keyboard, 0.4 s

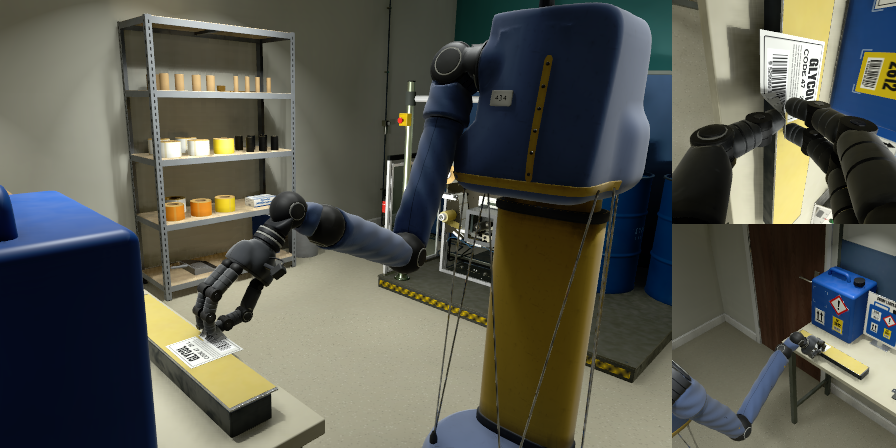R -225 410 840, -50 73 -46, -54 -68 -49, 0, tips 0 -10 177, 15 11 179, -15 10 179. Base. Camera 482, 0 25 97, 100 -1 0

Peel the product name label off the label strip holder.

> thumb 0 19 -12 index 0 -16 -8 middle 0 -14 -9
